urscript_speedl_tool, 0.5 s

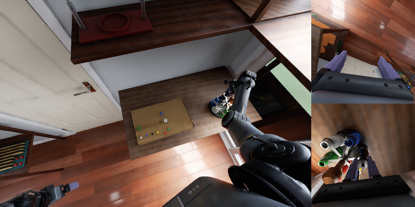R 579 788 446, 0 100 0, -1 0 100, 27. L -447 691 -168, 0 100 0, -85 0 -52, 94. Base. Head -31 66. Camera 943, 0 91 41, 100 0 0

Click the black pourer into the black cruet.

speedl(in_tool([0.000, 0.000, 0.024, 0.00, 0.00, 0.00]), a=5) # right
rq_move(255) # right
speedl(in_tool([0.000, 0.000, 0.000, 0.00, 0.00, 0.00]), a=5) # left
rq_move(0) # left
set_base([0.000, 0.000, 0.000])
set_head([0.00, 0.00])
